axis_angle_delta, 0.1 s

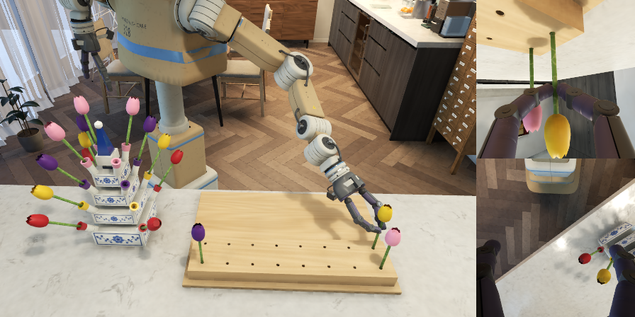R 282 37 340, 0 0 -100, 0 100 0, 126, tips 0 -74 146, 0 74 147. L 42 887 124, 13 86 -50, -99 15 1, 1, tips 0 9 147, 0 -9 147. Base. Camera 678 1019 714, -59 -57 -57, -69 73 0

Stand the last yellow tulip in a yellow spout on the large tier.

right position: 0.0 0.0 0.0; rotation: 0.17 -0.98 -0.04 0.1
left position: 0.0 0.1 2.5; gripper: 0.0; thumb: 0.0 -0.7 -0.3; index: 0.0 1.0 -0.4
base: 0.0 0.0 0.0
